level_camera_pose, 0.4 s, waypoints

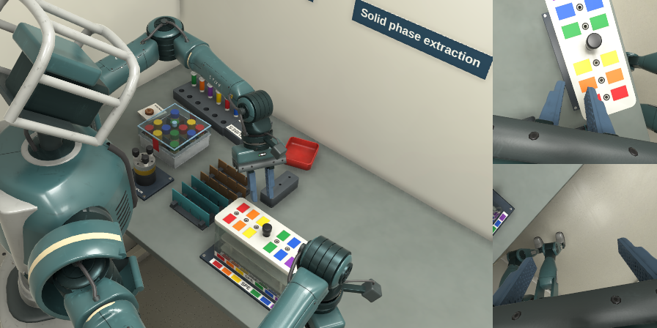R 155 912 553, 0 100 0, 32 0 -95, 110. L 90 994 968, 13 93 -33, -95 2 -32, 28. Base. Camera 1188, 4 68 73, 100 -6 0
R539728388500600500532500405110 L523748492513593467405502468028 B500500500

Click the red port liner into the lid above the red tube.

L517751525531592475428506431028
